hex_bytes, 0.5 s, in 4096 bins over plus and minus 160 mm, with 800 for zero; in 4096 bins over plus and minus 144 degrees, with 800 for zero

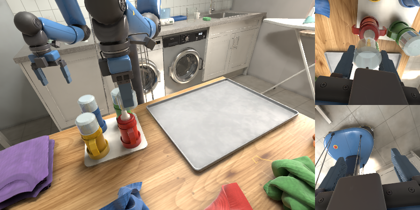R -459 280 609, 0 100 0, -100 0 -7, 94. L -104 234 372, 1 100 0, -29 0 96, 51. Base. Camera 423, -4 58 81, 100 7 0

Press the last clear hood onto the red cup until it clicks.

80080080080080080000087B86F9D28748497F67C2800800800
